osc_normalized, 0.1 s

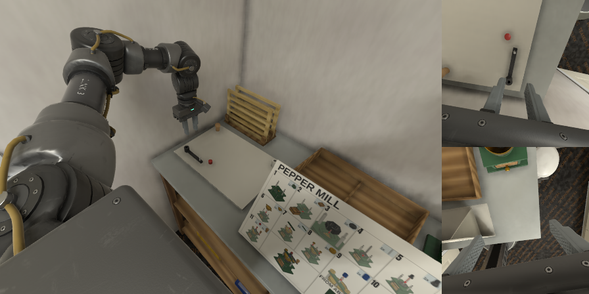R 516 -367 1166, 0 0 -100, 0 -100 0, 110. L 503 571 1011, -1 0 -100, -100 9 1, 33. Base. Head 42 44. Camera 111 54 1526, 53 48 -69, 67 -74 0

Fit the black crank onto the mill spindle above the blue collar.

[0.000, 0.000, 0.000, 0.000, 0.000, 0.000, -1.00, 0.010, 0.038, -0.134, -0.006, 0.000, 0.007, 0.41, 0.000, 0.000, 0.000, 0.000, 0.000]
